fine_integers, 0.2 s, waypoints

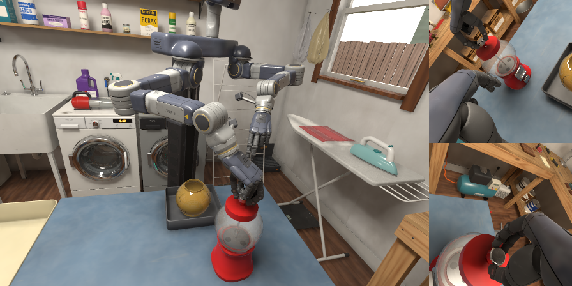R 532 -444 1089, 0 -1 -100, 98 20 0, 21, tips 15 28 124, 24 65 125, 6 64 125, -10 41 58, -22 41 53. L 429 -200 1110, 0 0 -100, -38 93 0, 96, tips 15 13 123, 24 -106 124, 6 -106 125, -10 -40 66, -21 -39 60. Base. Camera 715 -890 1468, -50 75 -43, 81 58 9
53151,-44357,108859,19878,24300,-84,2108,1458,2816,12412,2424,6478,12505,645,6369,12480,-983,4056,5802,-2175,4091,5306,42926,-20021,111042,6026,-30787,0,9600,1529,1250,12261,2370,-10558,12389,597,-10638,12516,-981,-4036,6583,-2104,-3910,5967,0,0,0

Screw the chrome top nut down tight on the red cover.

53308,-44340,108857,23658,20757,-15,613,1737,4834,11797,2224,5442,12208,608,5595,12174,-986,4140,5677,-2164,4163,5140,42978,-20073,111029,6027,-30786,-1,9600,1528,1279,12278,2375,-10562,12387,590,-10699,12507,-986,-4027,6571,-2159,-3917,5912,5,2,3
